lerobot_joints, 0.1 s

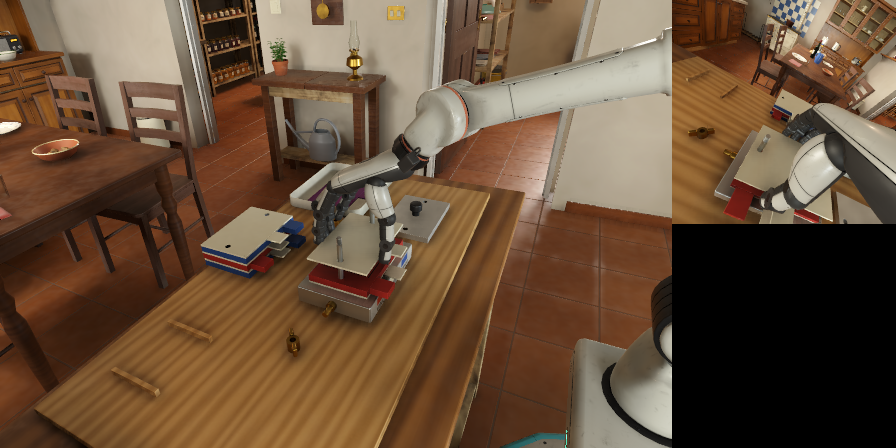R joints 3 -8 117 3 37 -15, 597 33 119, 5 15 -99, 100 -6 4, 114, tips 22 1 177, 29 136 179, 5 137 178, -17 138 173, -39 134 152. Torso joints 379. Base. Camera 302 627 566, 41 -75 -52, -89 -46 -5
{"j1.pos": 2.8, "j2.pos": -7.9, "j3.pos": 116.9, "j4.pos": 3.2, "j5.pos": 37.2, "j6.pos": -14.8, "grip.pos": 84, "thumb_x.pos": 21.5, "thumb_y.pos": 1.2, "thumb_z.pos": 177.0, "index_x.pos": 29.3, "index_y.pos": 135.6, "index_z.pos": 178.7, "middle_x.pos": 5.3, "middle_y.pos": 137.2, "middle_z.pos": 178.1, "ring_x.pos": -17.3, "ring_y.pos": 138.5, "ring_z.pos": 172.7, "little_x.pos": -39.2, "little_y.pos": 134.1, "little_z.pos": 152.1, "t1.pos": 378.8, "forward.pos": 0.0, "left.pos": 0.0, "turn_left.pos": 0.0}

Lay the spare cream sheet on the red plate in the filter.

{"j1.pos": 2.8, "j2.pos": -7.0, "j3.pos": 119.3, "j4.pos": 5.6, "j5.pos": 33.3, "j6.pos": -15.3, "grip.pos": 73, "thumb_x.pos": 22.3, "thumb_y.pos": 44.1, "thumb_z.pos": 175.0, "index_x.pos": 28.7, "index_y.pos": 113.5, "index_z.pos": 180.6, "middle_x.pos": 5.5, "middle_y.pos": 124.2, "middle_z.pos": 178.1, "ring_x.pos": -16.6, "ring_y.pos": 131.5, "ring_z.pos": 173.6, "little_x.pos": -39.3, "little_y.pos": 134.8, "little_z.pos": 152.4, "t1.pos": 378.8, "forward.pos": -0.1, "left.pos": -0.1, "turn_left.pos": 0.0}
